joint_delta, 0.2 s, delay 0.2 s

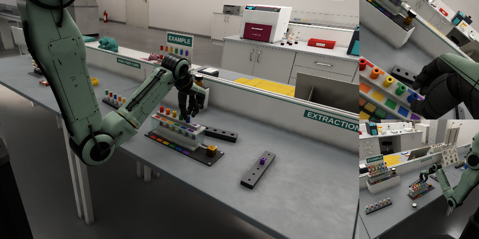R joints 0 3 125 8 -89 -8, 558 49 150, 4 3 -100, 98 19 5, 20, tips 18 37 148, 31 77 150, 8 76 149, -13 50 71. Torso joints 705. Base. Camera -93 -591 587, 61 65 -45, 75 -66 5

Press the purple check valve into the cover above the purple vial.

R556552493533443465504t502498501i500501500m501502500r500499509 B500500500
